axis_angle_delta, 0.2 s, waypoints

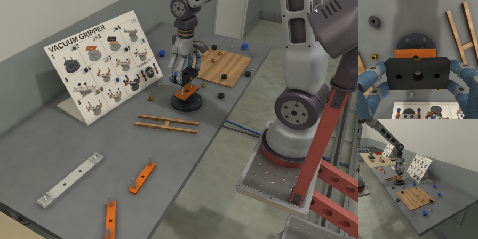R 715 -68 137, 0 0 -100, 14 99 0, 94, tips 18 -55 147, 18 54 147, -18 54 147, -18 -56 147. Base. Camera 270 809 750, 36 -67 -65, -88 -47 0

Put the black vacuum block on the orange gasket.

position: -0.3 -0.4 -0.6; rotation: -0.77 0.62 -0.14 0.2; gripper: 7.9; thumb: 0.0 1.8 0.0; index: 0.0 -2.9 -0.1; middle: 0.0 -2.8 -0.1; ring: 0.0 2.9 -0.1
base: 0.0 0.0 0.0
